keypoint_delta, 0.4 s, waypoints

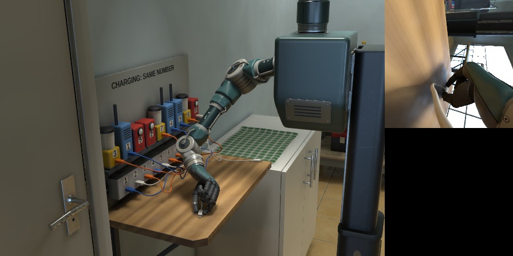R 6 613 1142, -32 66 -67, 90 0 -44, 4, tips 15 33 124, 15 62 126, 7 43 74, -10 40 66, -22 39 60. Base. Camera 625, -1 29 96, 100 3 0

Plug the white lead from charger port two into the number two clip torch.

R500501500503499498495499502t502523491i504476489m500500497r500500497l501500498 B500500500
